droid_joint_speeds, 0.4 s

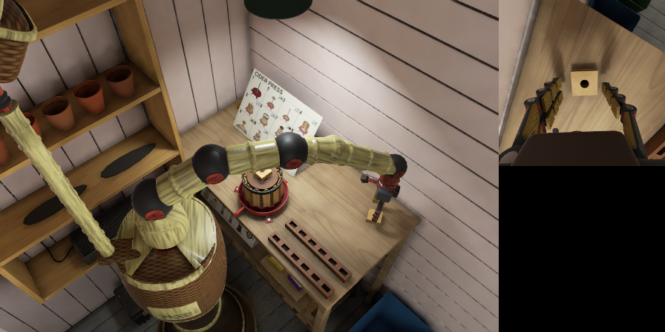R joints 84 60 21 42 0 58 33, 121 -790 58, 0 1 -100, -90 45 0, 74. Torso joints 435. Base. Camera -670 -286 1442, 61 -2 -79, -9 -99 -5

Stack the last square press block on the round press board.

[0.00, 0.02, 0.01, -0.01, 0.00, -0.02, 0.00, 0.44, 0.000, 0.000, 0.000, 0.000]
